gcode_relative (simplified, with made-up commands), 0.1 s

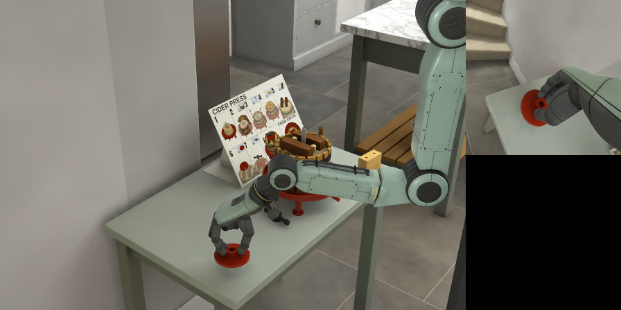R 453 271 72, 0 0 -100, 87 49 0, 25, tips 20 34 149, 30 79 150, 8 78 150, -14 50 71. Base. Camera -346 1256 1072, 54 -68 -49, -79 -62 -2

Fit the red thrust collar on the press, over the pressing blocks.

G91 G1 X1.9 Y-16.1 Z14.7 A0.2 B-0.3 C-1.7 S10.0
